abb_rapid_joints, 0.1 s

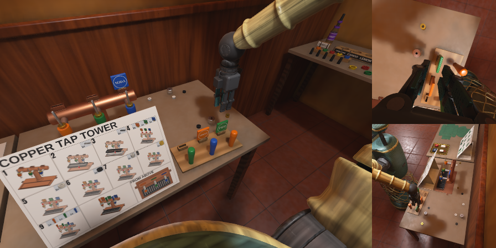R joints 164 34 -1 122 -46 -49 -69, 582 -400 894, 0 -2 -100, -100 -3 0, 30. Torso joints 469. Base. Camera 125 -34 1321, 66 -29 -69, -40 -92 0
MoveAbsJ [164.4,33.8,-1.1,121.7,-46.3,-49.4,-69.0], vmax, fine, tool0;
g_MoveTo 30.2;
Set_torso [468.6];
Set_base [0.0,0.0,0.0];

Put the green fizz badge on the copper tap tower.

MoveAbsJ [164.8,35.9,-1.5,123.5,-49.1,-48.9,-68.1], vmax, fine, tool0;
